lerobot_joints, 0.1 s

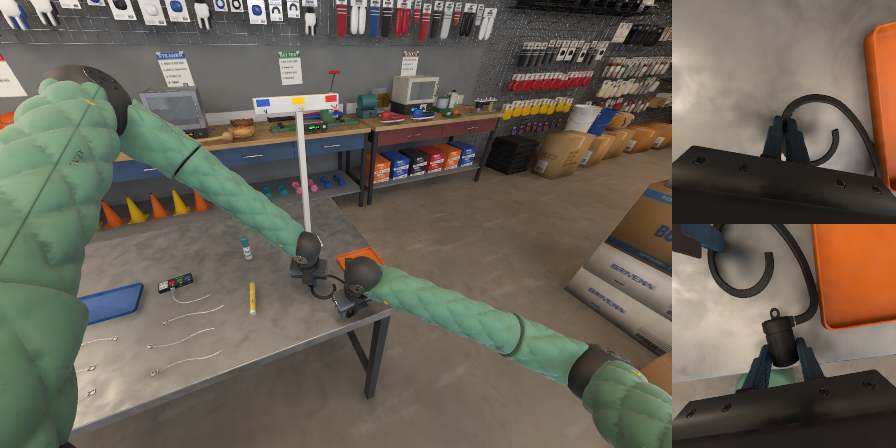R joints 53 24 -75 117 -132 92 45, 606 91 21, 20 16 -97, 63 -77 0, 32. L joints -66 145 32 119 -114 43 99, 686 233 14, 25 4 -97, 16 -99 0, 7. Torso joints 700. Camera 149 23 657, 80 19 -57, 23 -97 0
{"right_j1.pos": 53.4, "right_j2.pos": 24.1, "right_j3.pos": -75.2, "right_j4.pos": 117.4, "right_j5.pos": -131.8, "right_j6.pos": 92.4, "right_j7.pos": 44.5, "right_grip.pos": 29, "left_j1.pos": -65.8, "left_j2.pos": 144.5, "left_j3.pos": 31.8, "left_j4.pos": 119.0, "left_j5.pos": -114.0, "left_j6.pos": 43.5, "left_j7.pos": 99.2, "left_grip.pos": 7, "t1.pos": 700.2}

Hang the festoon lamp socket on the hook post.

{"right_j1.pos": 53.5, "right_j2.pos": 24.1, "right_j3.pos": -75.2, "right_j4.pos": 117.7, "right_j5.pos": -132.1, "right_j6.pos": 92.5, "right_j7.pos": 44.6, "right_grip.pos": 24, "left_j1.pos": -65.7, "left_j2.pos": 144.5, "left_j3.pos": 31.9, "left_j4.pos": 119.0, "left_j5.pos": -113.9, "left_j6.pos": 43.4, "left_j7.pos": 99.1, "left_grip.pos": 4, "t1.pos": 700.1}
